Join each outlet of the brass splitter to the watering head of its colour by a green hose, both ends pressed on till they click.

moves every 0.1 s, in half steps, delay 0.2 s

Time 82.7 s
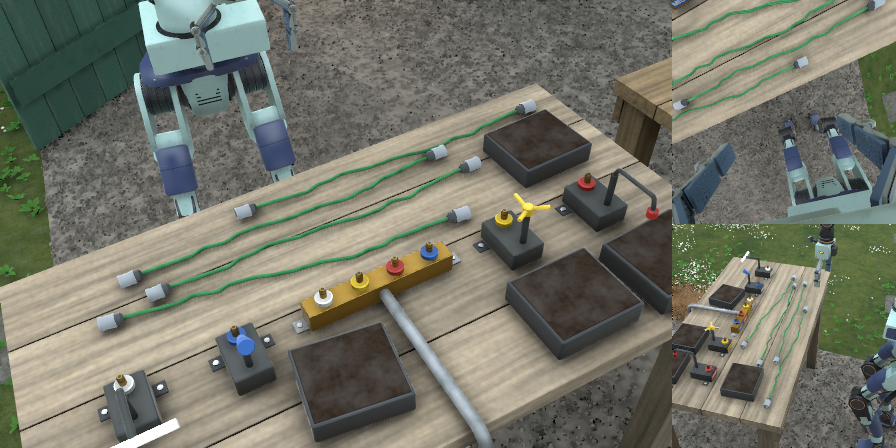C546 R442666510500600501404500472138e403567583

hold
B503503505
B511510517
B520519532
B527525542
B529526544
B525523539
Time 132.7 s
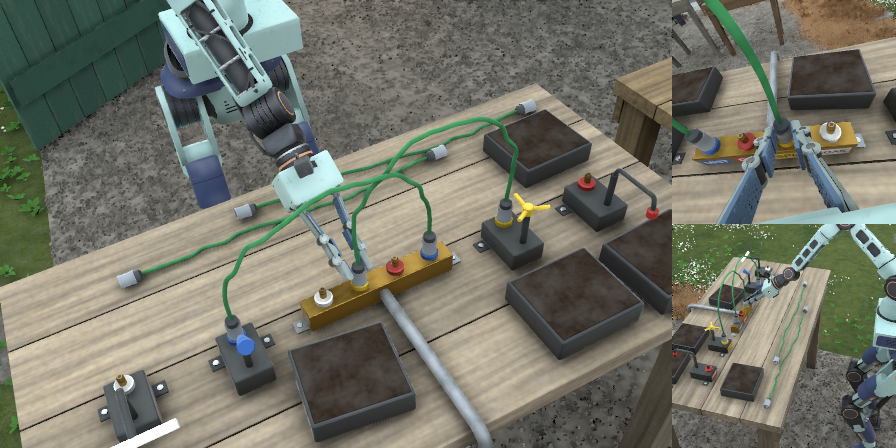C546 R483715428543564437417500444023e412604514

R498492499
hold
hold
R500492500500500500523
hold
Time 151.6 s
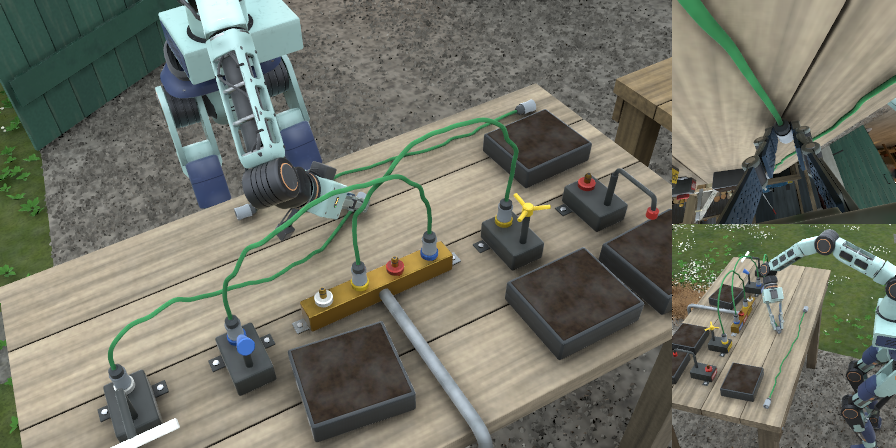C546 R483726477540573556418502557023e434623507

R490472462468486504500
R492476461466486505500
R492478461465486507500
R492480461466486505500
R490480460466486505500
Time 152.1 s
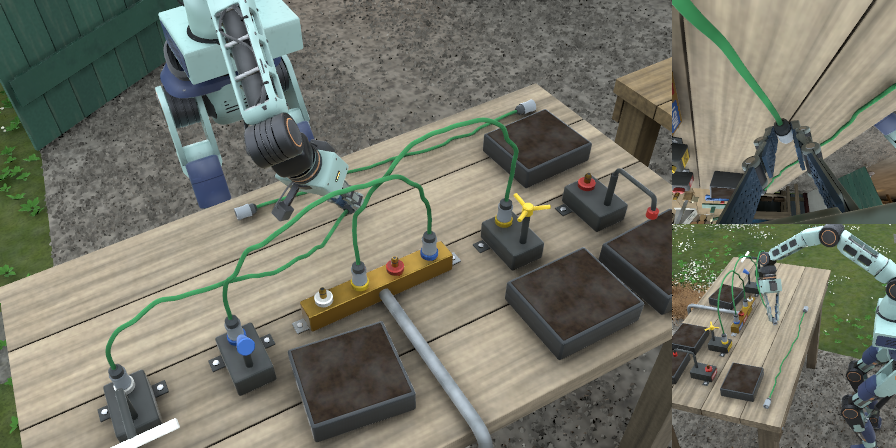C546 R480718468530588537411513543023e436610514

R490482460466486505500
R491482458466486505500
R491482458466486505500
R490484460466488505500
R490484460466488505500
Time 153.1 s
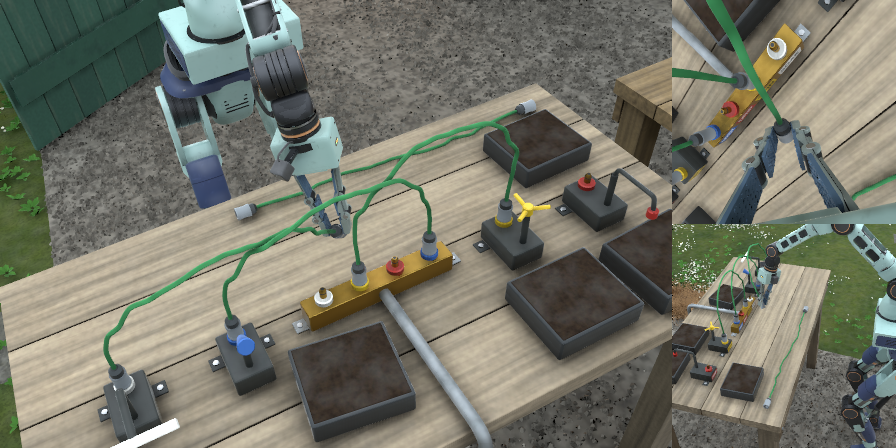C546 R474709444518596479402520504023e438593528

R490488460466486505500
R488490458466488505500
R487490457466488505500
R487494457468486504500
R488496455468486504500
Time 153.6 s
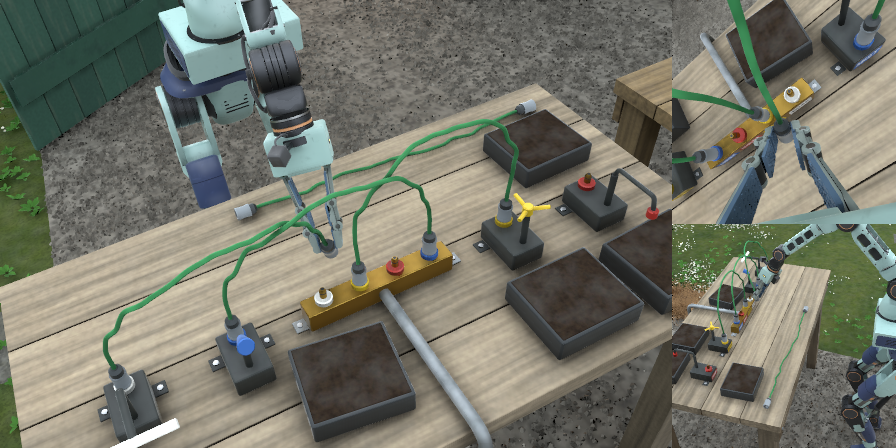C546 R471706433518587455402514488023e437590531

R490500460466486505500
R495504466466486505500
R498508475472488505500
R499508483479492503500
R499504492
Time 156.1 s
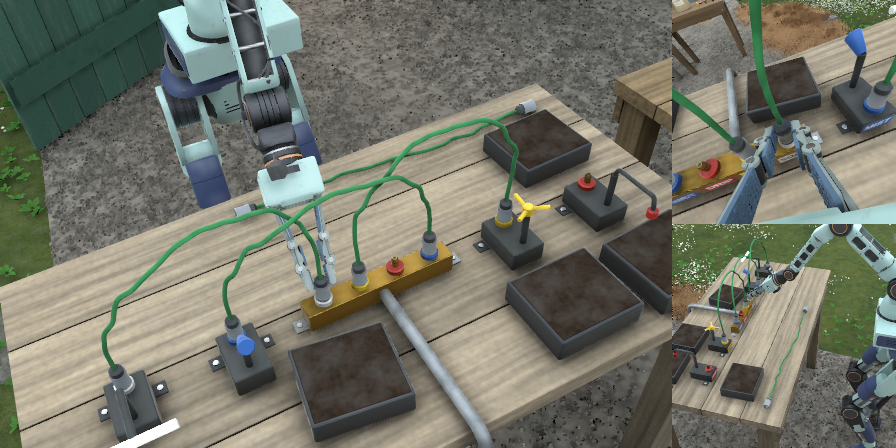C546 R468714421524564427405500469023e436599522

R499548504
R499550504
R499546504
R499532502
R500516500
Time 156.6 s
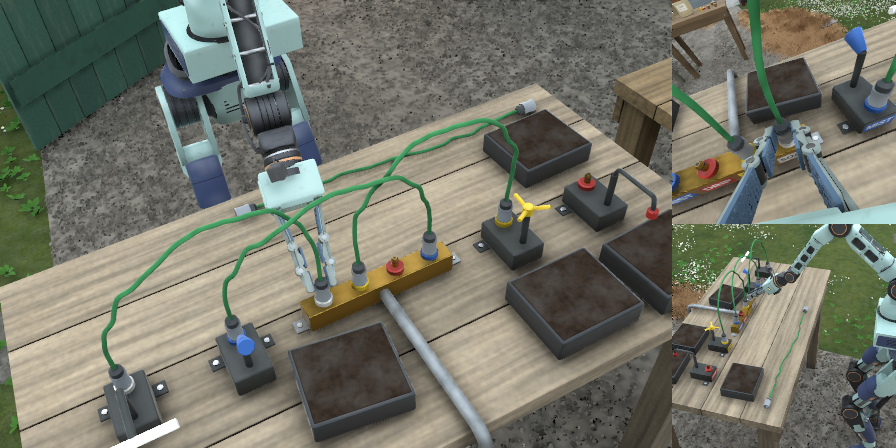C546 R468715421524562426405500469023e436600521

R500502500
R500492497
hold
R500492500
R500492500
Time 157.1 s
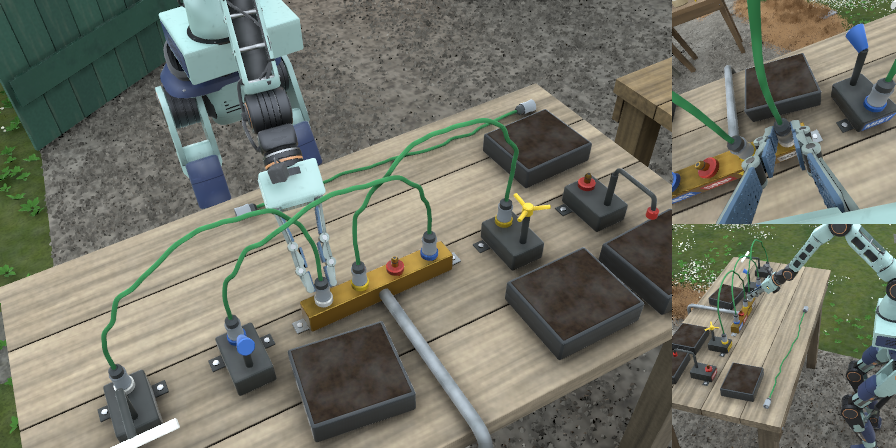C546 R469714421523566429405500469023e436598523

hold
R500492500498500499523
hold
hold
hold
hold
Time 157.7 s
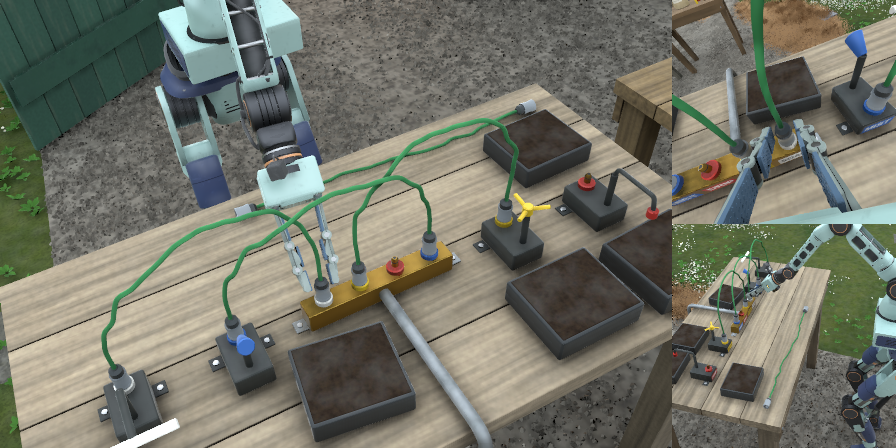C546 R468713421523566428405500469044e435598523

hold
R500500503
R499492520503502500500
R500484543507506498500
R512482563514510493500
R525484575521514491500
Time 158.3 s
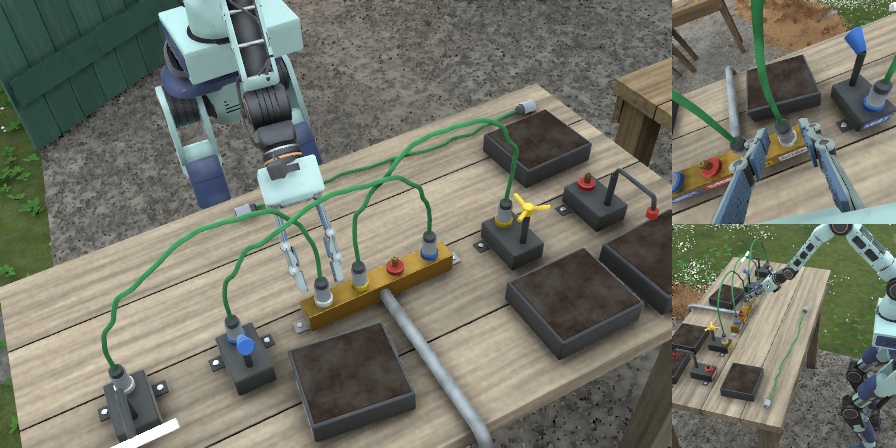C546 R468711426523567430404502471046e436594526

R540490582526516491500
R553494588529518488500
R559498585529520488500
R564500585530520486500
R568502583530518486500
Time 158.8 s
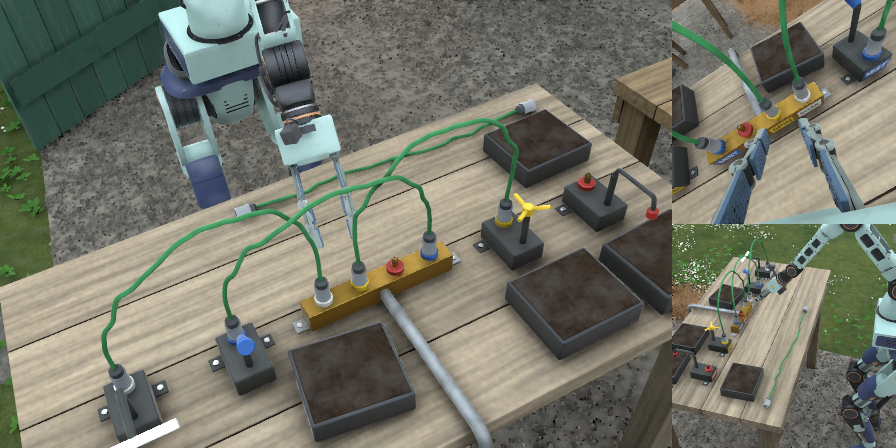C546 R480708448520580443402516488046e445586541

R565504578529518488500
R568504577530520489500
R569504576530520489500
R569506576529518488500
R568506575529518488500
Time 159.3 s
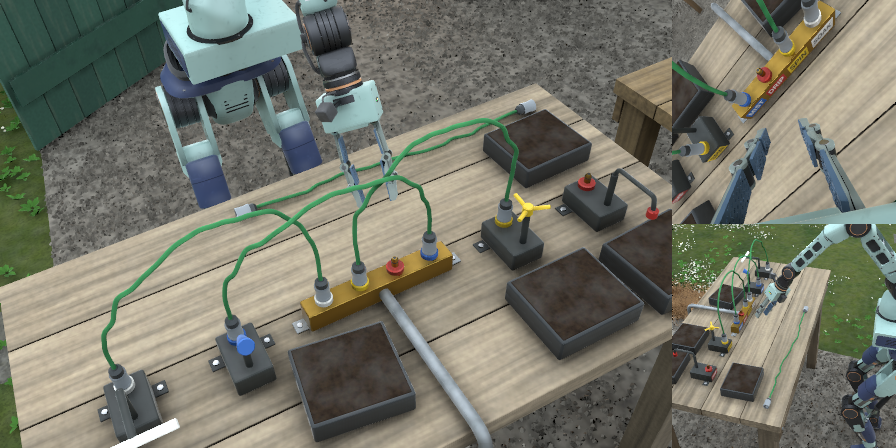C546 R499709470521591464405528513046e456585553

R571504574530518486500
R571506574530518486500
R569506570527518487500
R569504573527518487500
R569504573529518488500
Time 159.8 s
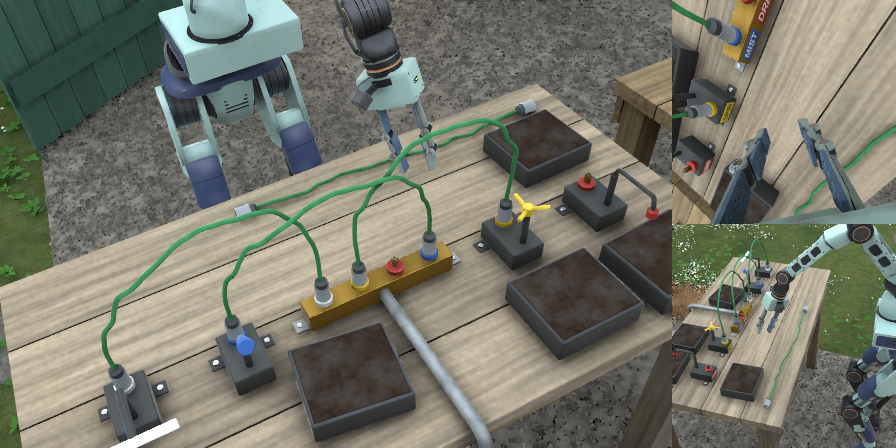C546 R518711490528595485413532539046e462586557

R570504571529518488500
R572504573530518486500
R569504573530520486500
R570504571529520485500
R571506574529518485500e517516499
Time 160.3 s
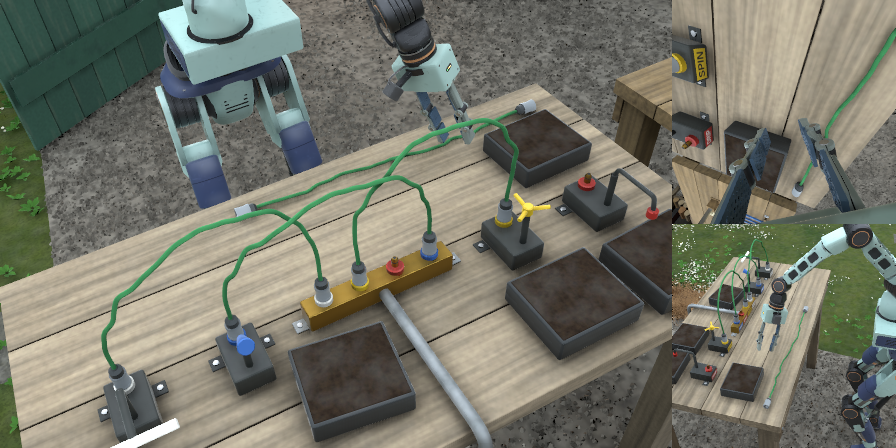C546 R537712510538592504426527562046e466589557

R569506573529518488500e520518499
R569506573529518488500e517518493
R570506571529520485500e515518489
R569508570529520485500
R558510561529518488500
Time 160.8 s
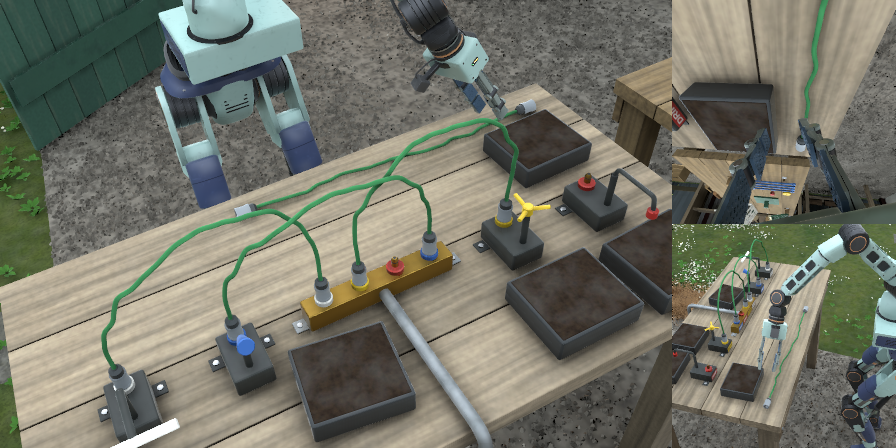C546 R555713529550585519440517579046e471594556

R552514553529518488500
R538516536523516488500
R526518522519512490500
R512510508510506495500
R502504501503502497500
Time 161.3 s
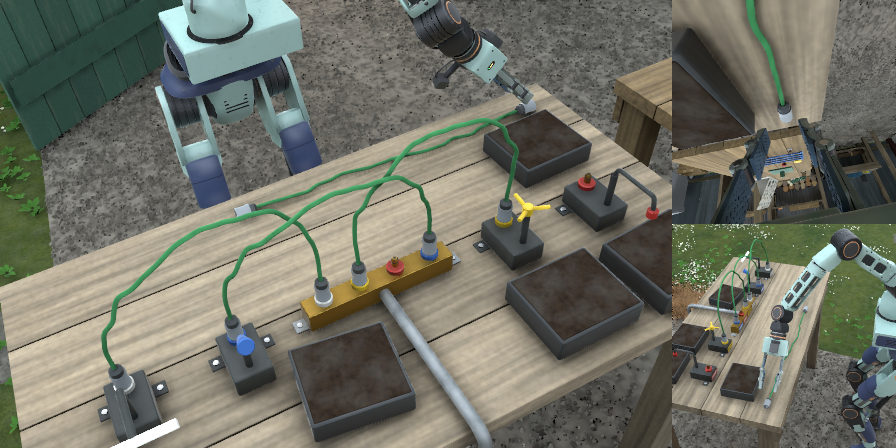C546 R569717543562573529456502590046e474601550

hold
R498500499
hold
hold
R509516505500500500497
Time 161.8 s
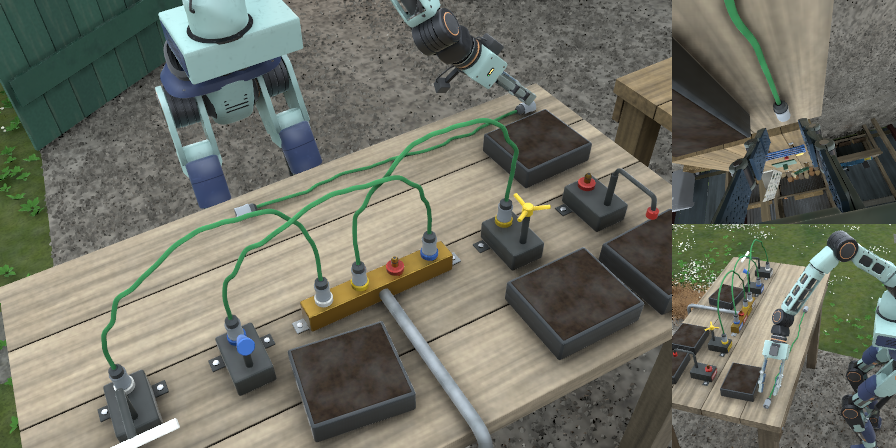C546 R570718543564570530458500591046e474602549

R515534510
R515542510
R512538505
R506532502
R502522501
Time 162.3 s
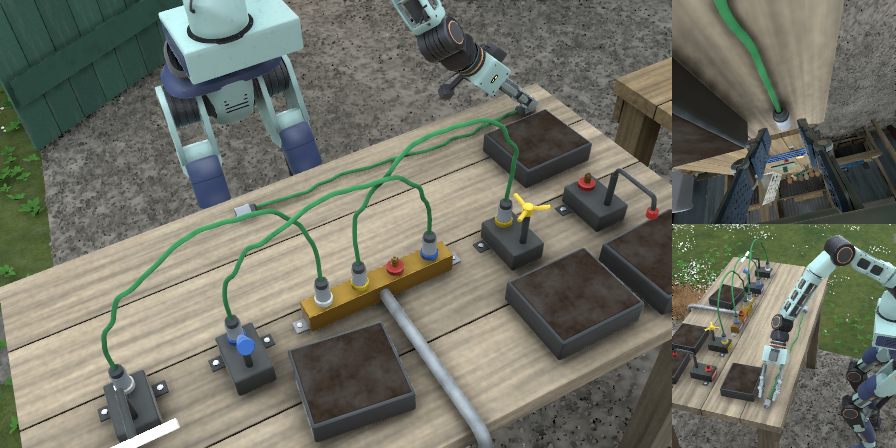C546 R573725545564571530457500590043e478608547

R500510500500500500497
R498502499500500500497
R498500499500500500497
R500500500500500500460
R500500500500500500460
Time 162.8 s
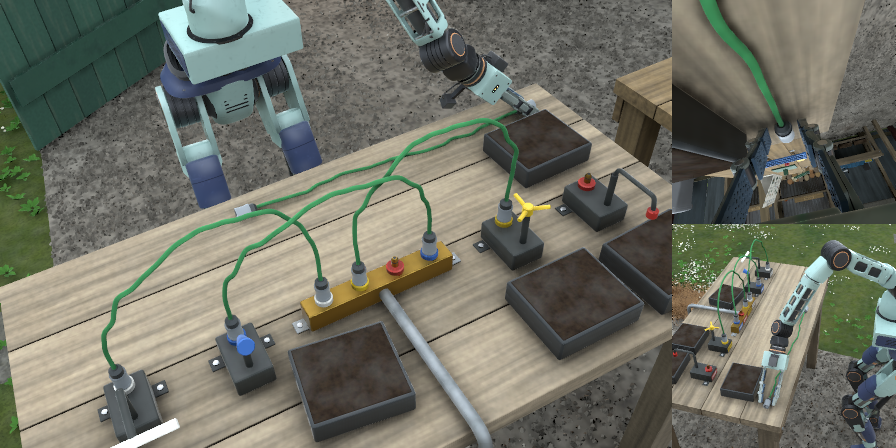C546 R573729545564570530457500590043e478610546

R500500500500500500460
hold
hold
hold
hold
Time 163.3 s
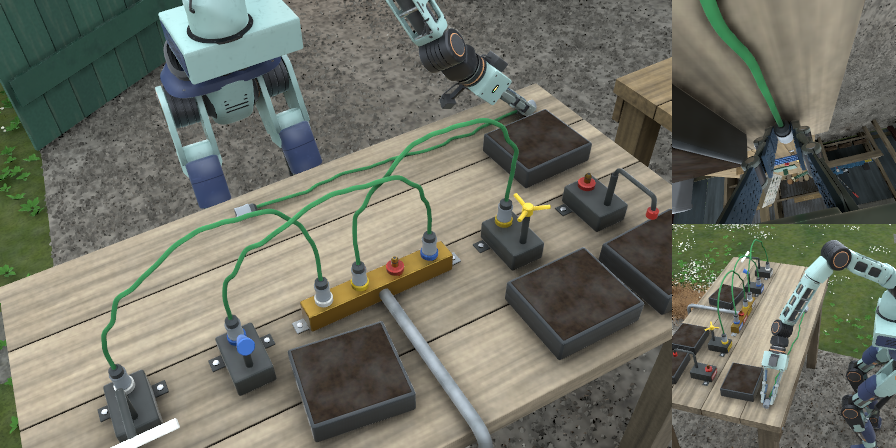C546 R573729545564570530457500590023e478610546

hold
R500484497493496502500
R501466496488490505500
R499454492481484507500
R500456484475480507500
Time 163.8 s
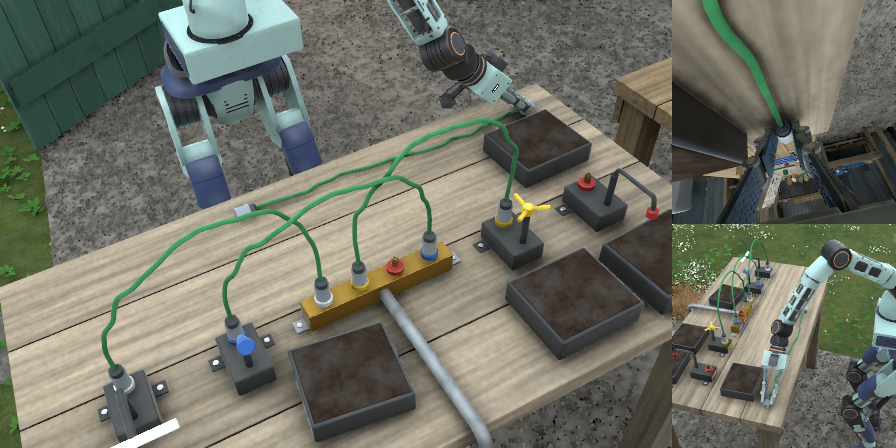C546 R573726545563572530455502589023e478607549

R503458476472478508500
R505462470471478509500
R506468466471478509500
R507474461471480509500
R508478457471480509500
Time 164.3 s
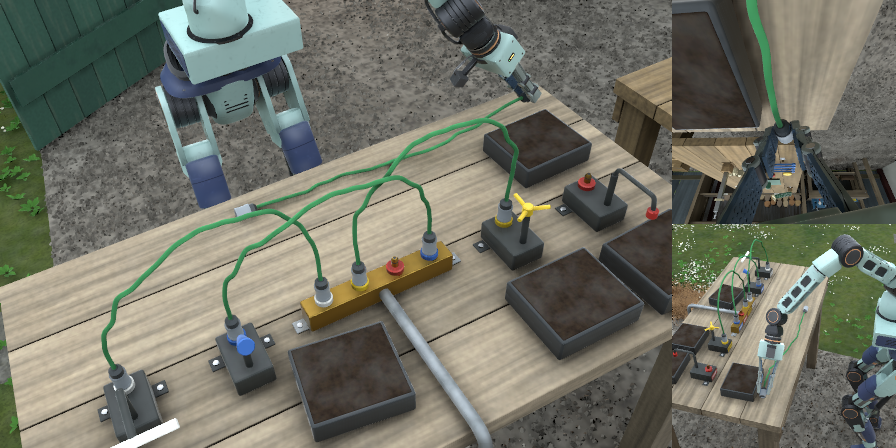C546 R574715539552583522438518576023e480601560

R508482457471478509500
R510486455471478509500
R511490457471478509500
R512492455472478508500
R511492454471478506500
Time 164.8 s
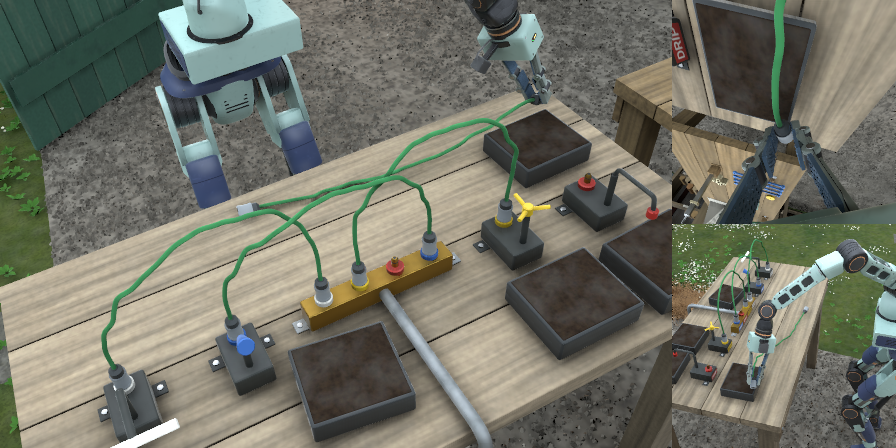C546 R576709526540592506420531552023e484605565

R510494455472480508500
R512492455471480509500
R512494455471478509500
R512496455469478508500
R511496454471478506500
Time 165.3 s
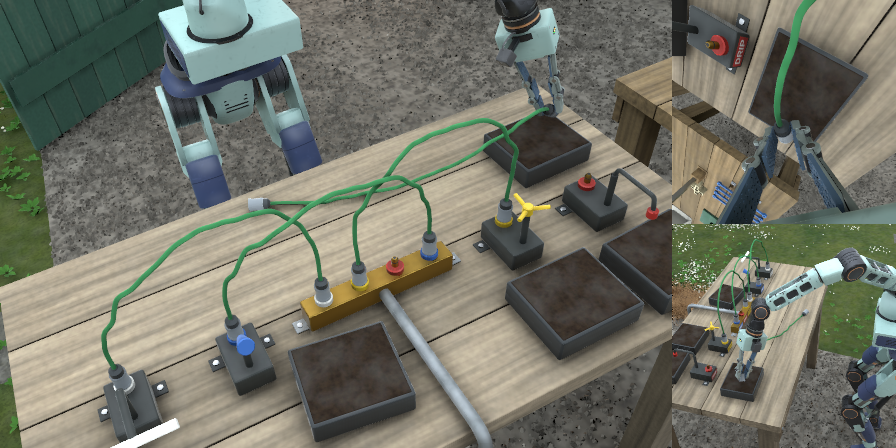C546 R580707513532594489409534525023e489611567

R511496454471478509500
R509496453471478509500
R511496454472478508500
R511496454472480508500
R511496454469480508500
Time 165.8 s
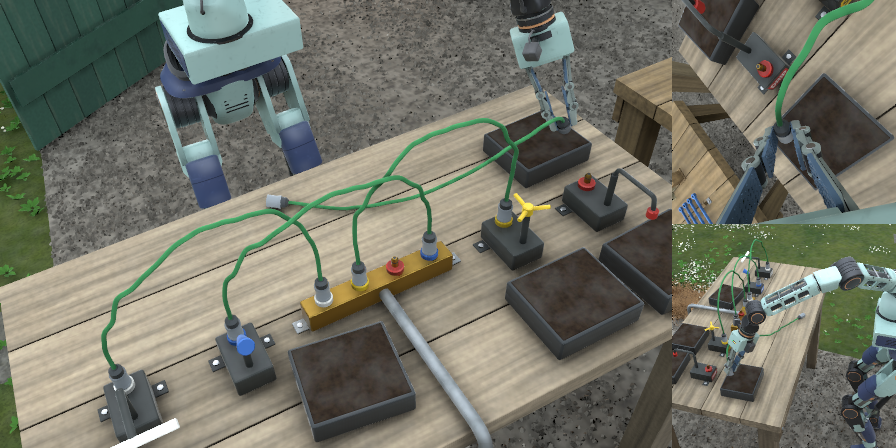C546 R582706501529591472405530499023e492617568

R511496454469478508500
R509496453471478509500
R509498453472478508500
R511498454472478508500
R508502457469478508500
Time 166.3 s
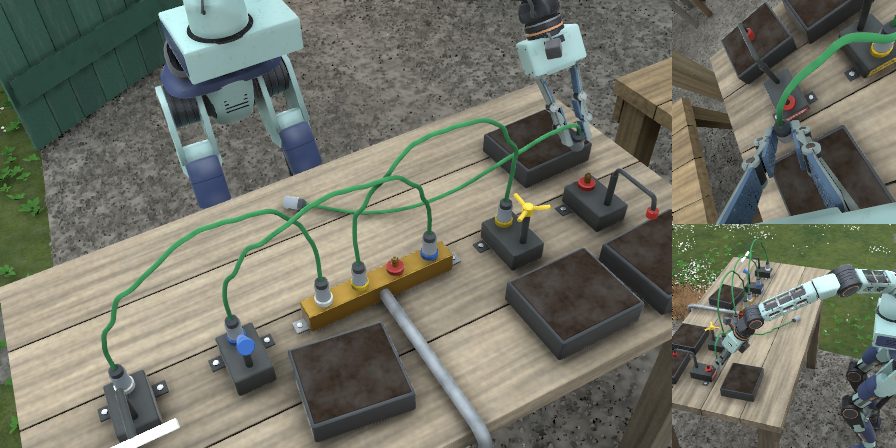C546 R585705488530584454406518472023e495623568

R507504464472480508500
R505506476476482506500
R506506484482486506500
R504504493489492504500
hold
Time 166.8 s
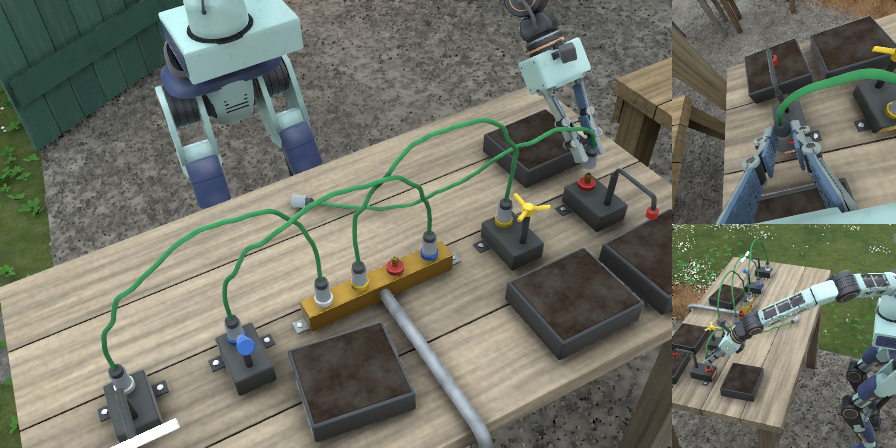C546 R587707478534573440413501451023e497627570

hold
hold
hold
hold
R498506499
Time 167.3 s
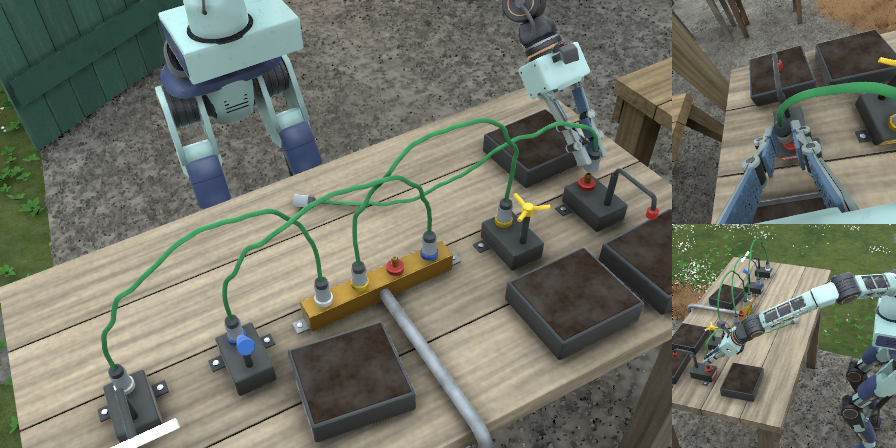C546 R587707478535572439413500450023e497627570

R495512496
R495516496
R498514499
R500516500
R502516501
R500516500
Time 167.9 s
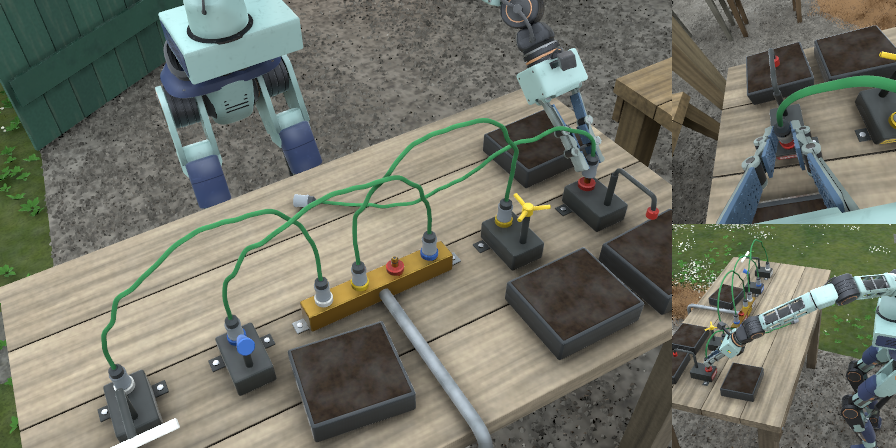C546 R587710477535572440413500450023e497629570

R502520501
R502530501
R500538503
R499544504
R499552504
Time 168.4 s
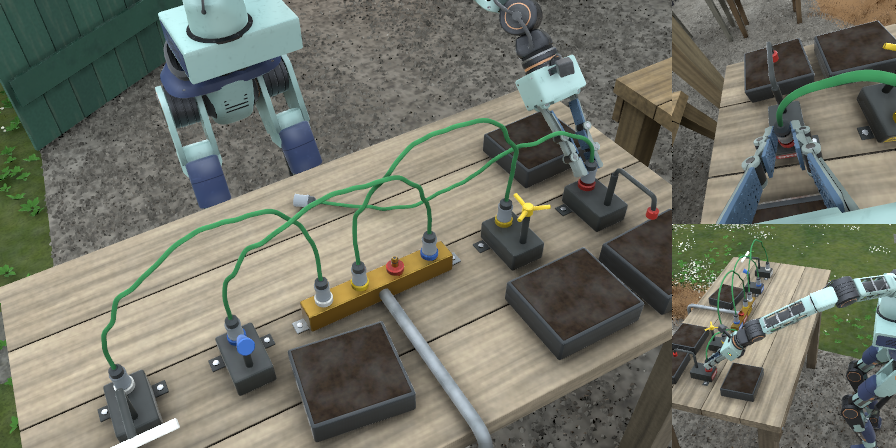C546 R587713477535571439413500450023e498631571

R499556504
R499554504
R499554504
R499550504
R500536503
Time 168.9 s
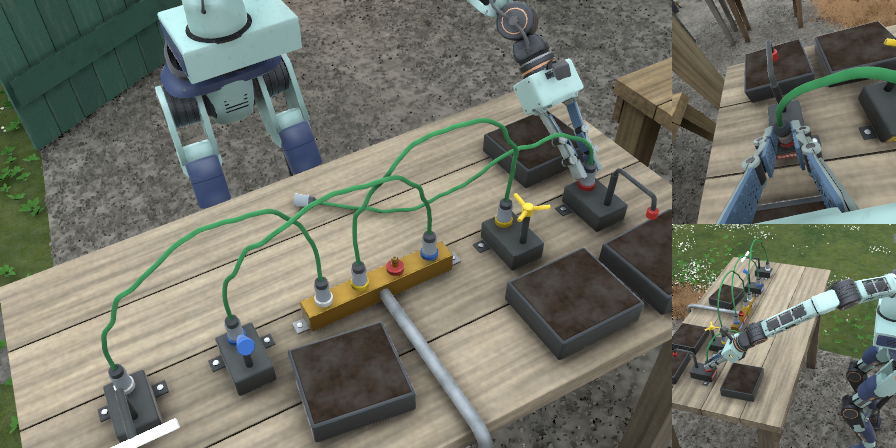C546 R587714477536569437413500450023e499633572

R500518500
R500504500
R501494498
R500492500
hold
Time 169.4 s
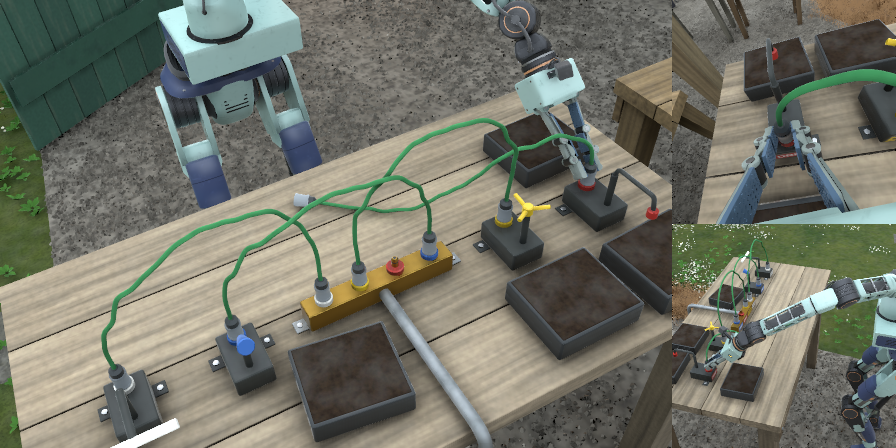C546 R587714477535571439413499450023e498631571

hold
hold
hold
R500492500500500500523
hold
hold
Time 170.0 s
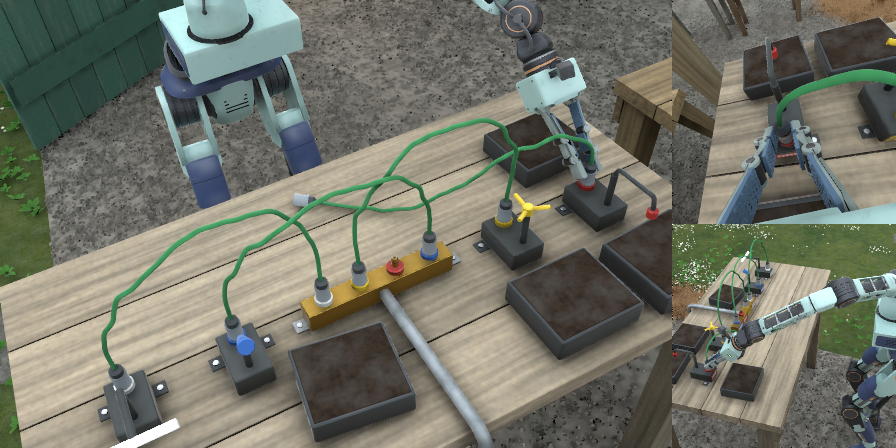C546 R587714477535572439413499450023e498631570

hold
hold
hold
R492498509502500501500
R477492520502498504500
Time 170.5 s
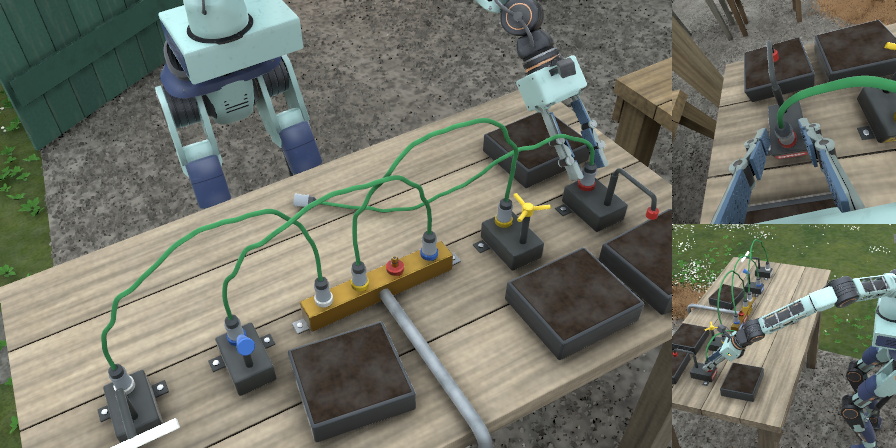C546 R587713477535572439413499450046e498631570

R460486531505494510500
R442486537511490518500e477434512
R426490537516488524500e467428498
R417492534516486527500
R410492531518486529500
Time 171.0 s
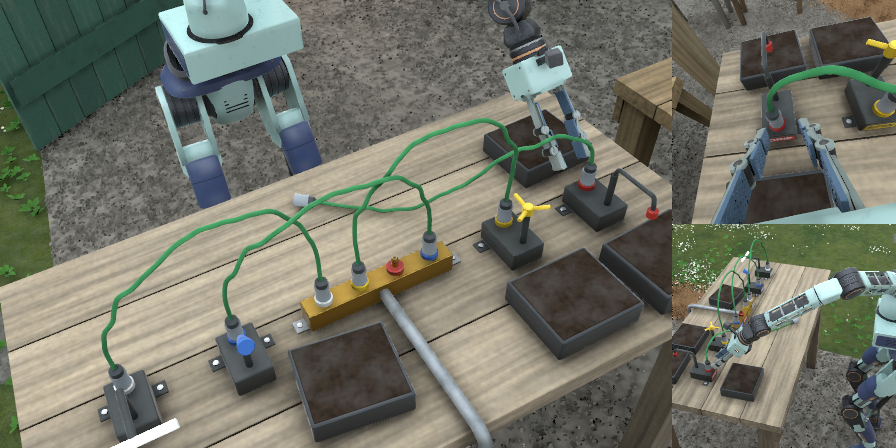C546 R576710484531578446417494445046e493615573

R407494528519484530500
R405494521519484530500
R403496517519484530500
R404496513518484531500
R403496508518484531500
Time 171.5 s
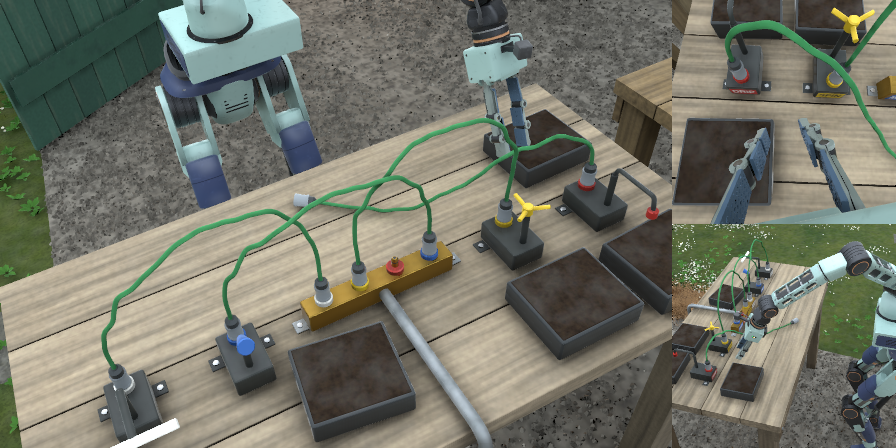C546 R551708492516591463429484432046e481600567

R404496504519486530500
R401496501519486530500
R403498498518484531500
R403496493518484531500
R403496490519484530500
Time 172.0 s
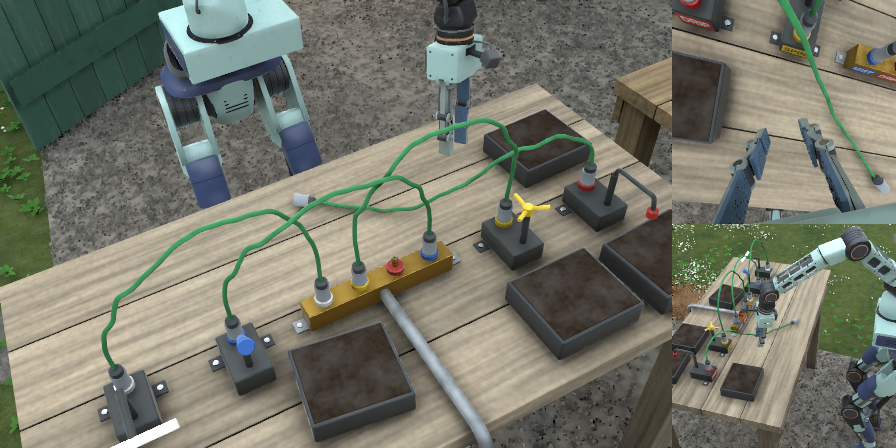C546 R525707494494598479445479419046e473594560

R403498487519484530500
R404498486518486531500
R405498484516486530500
R408498481516484530500
R409498480516484530500
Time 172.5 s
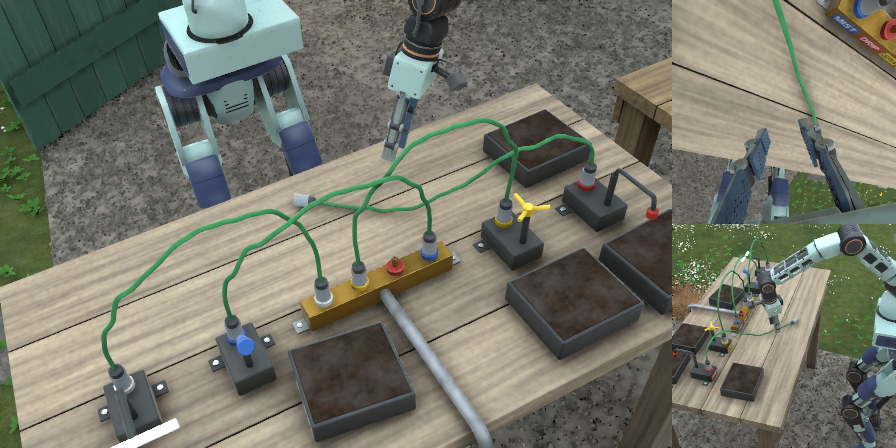C546 R499706491469595493464482408046e470595553

R408500478516484530500e506522478
R409500477518484529500
R412504477518484529500
R425508477516486530500
R439512482515486529500
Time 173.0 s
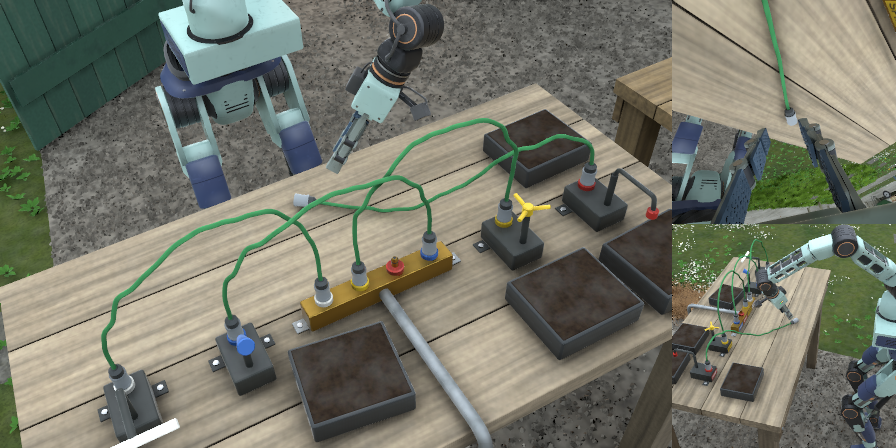C546 R473705486445584502483491402046e470601546

R462516486511488520500
R478514492507492514500
hold
R500502500500498503500
hold
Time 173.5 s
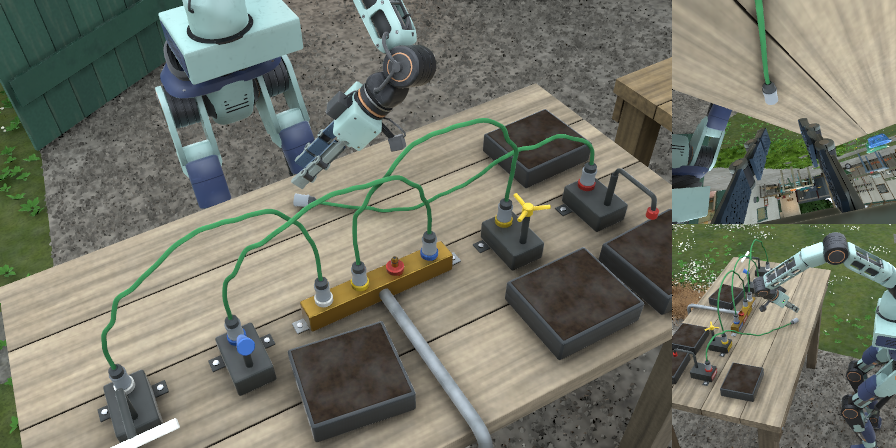C546 R461709482430571504494500400046e473608541

R500500500
R500510503500504500500
R499530507500508500500
R499546510500512500497
R501552508500512500500
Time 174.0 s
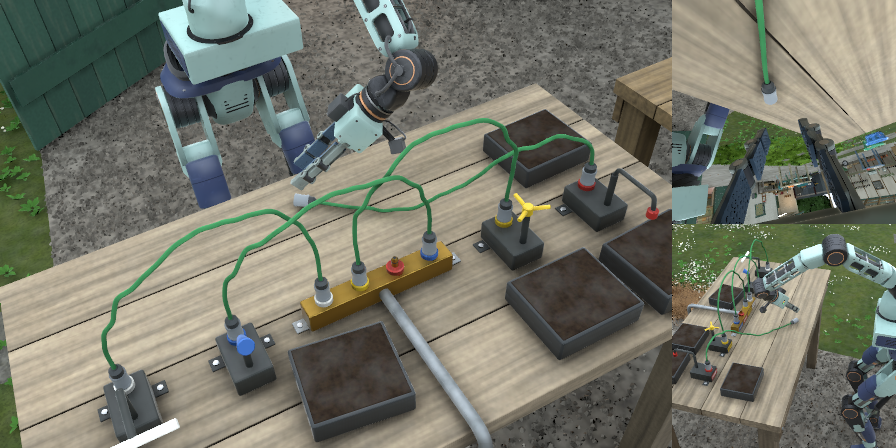C546 R461710482429570505493500400046e474611540

R500552506498512499495
R499554504500512497500
R500546503501510498500
R502530501
R502516501
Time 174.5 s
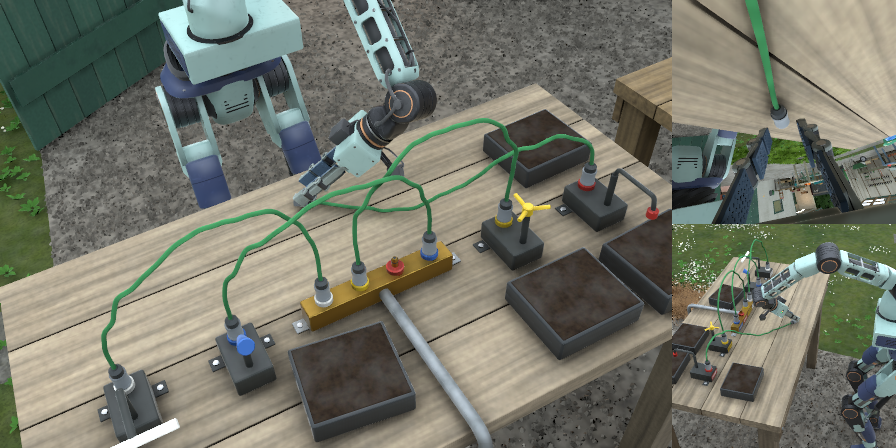C546 R461725484430571513481500402041e476621534

R500506500498500499500
hold
hold
R499500502500500500460
hold
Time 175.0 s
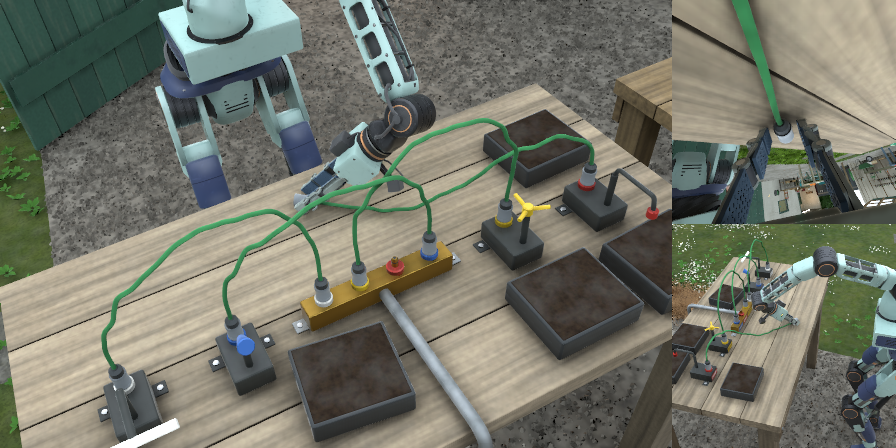C546 R461728484431571514480500402041e476622534

hold
hold
hold
hold
hold
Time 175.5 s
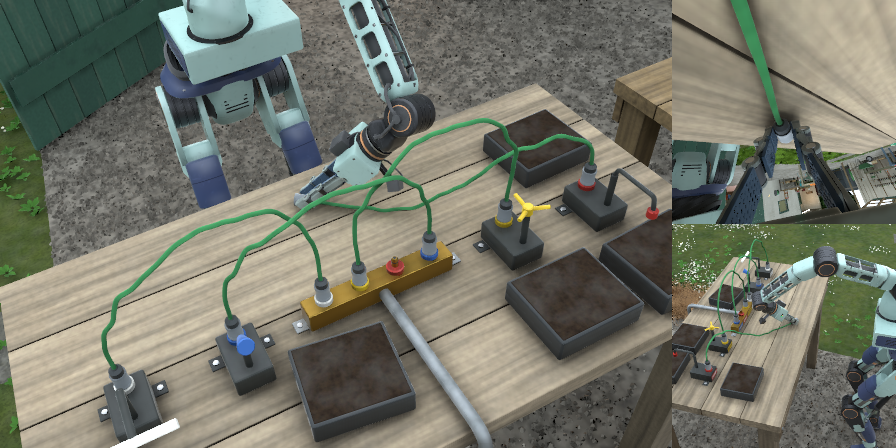C546 R461728484431571514480500402023e476622534

hold
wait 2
R505484494497502495500
R510470485492506488500
R515466476487510481500
R521470470483512477500
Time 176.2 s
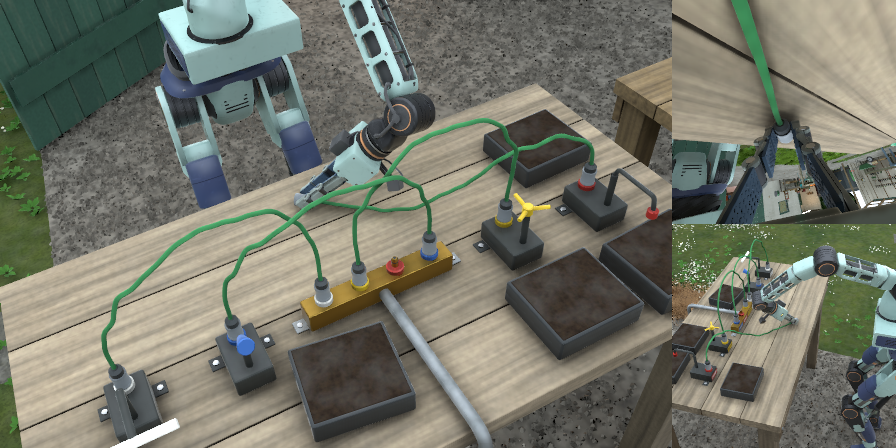C546 R462726483433573513479499402023e475618534

R523474467481512473500
R524476466480512472500
R524478466481512473500
R526478464481512473500
R526482464481512473500
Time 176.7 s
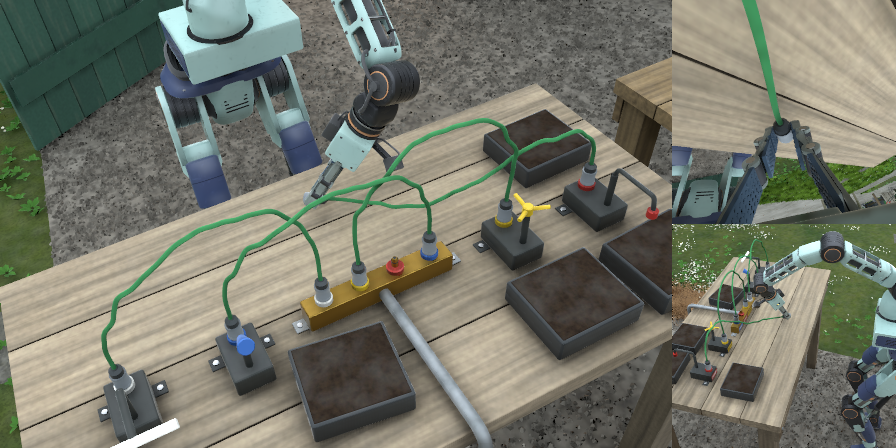C546 R468718474455589505465488407023e467606536

R524482466480512472500
R524482466480514472500e478468513
R526482464481514473500
R527486465481512473500
R526486464480512472500
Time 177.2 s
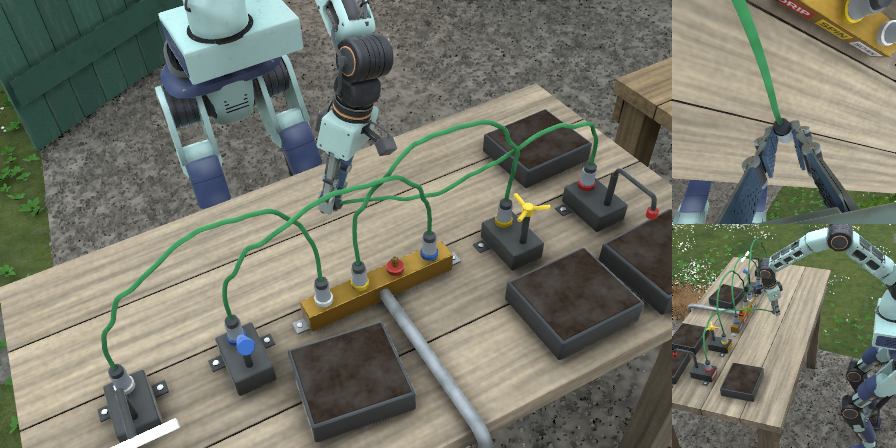C546 R474713465477597493451482414023e460597538

R526484464481512473500
R529484464481512473500
R529486464481512473500
R526488464481512473500
R527488465480512472500
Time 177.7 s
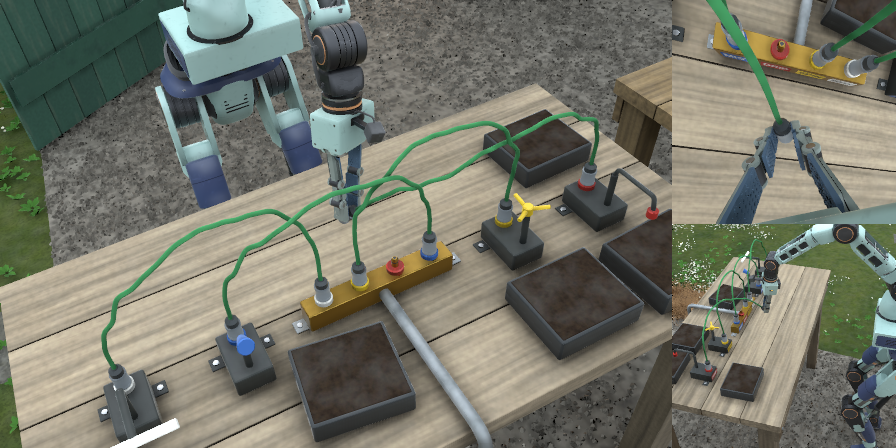C546 R482709455500597476437482424023e454592540

R527488465480514472500
R529490464480514472500
R528492461481512473500
R528494461481512473500
R529496464481512473500
